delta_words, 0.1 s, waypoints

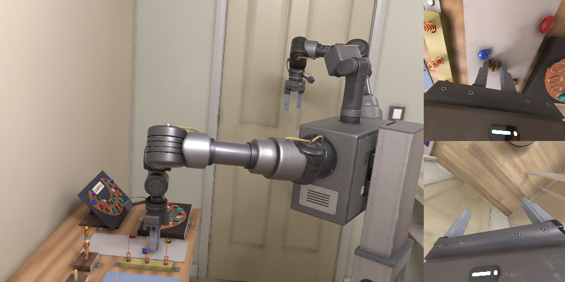R 388 285 1952, 0 100 0, -62 0 -78, 110. L -136 653 1260, 0 100 0, 13 0 99, 25. Base. Camera 670, 2 23 97, 100 -7 0

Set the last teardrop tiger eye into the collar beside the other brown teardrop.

R right 0 L up 1 close 25 B500500500
